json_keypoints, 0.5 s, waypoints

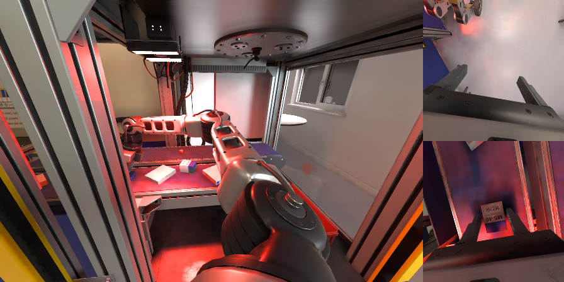R 551 -415 920, 31 15 -94, 43 -90 0, 57. L 305 461 1109, 0 0 -100, 0 100 0, 110. Base. Head -70 21. Camera 72 -87 1241, 32 -88 -36, -94 -34 0
{"right": {"points": [513.6, -432.1, 1032.6, 534.6, -379.9, 919.8, 567.5, -449.2, 920.0]}, "left": {"points": [304.4, 460.8, 1229.0, 304.7, 525.6, 1108.8, 305.0, 395.6, 1109.1]}, "base": [0.0, 0.0, 0.000], "head": [-1.222, 0.368]}

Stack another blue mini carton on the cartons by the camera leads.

{"right": {"points": [513.6, -432.9, 1032.0, 538.7, -390.2, 919.3, 562.0, -440.0, 919.1]}, "left": {"points": [304.4, 461.2, 1228.8, 304.7, 526.0, 1108.7, 305.0, 396.0, 1108.9]}, "base": [-0.5, 0.0, 0.000], "head": [-1.221, 0.368]}
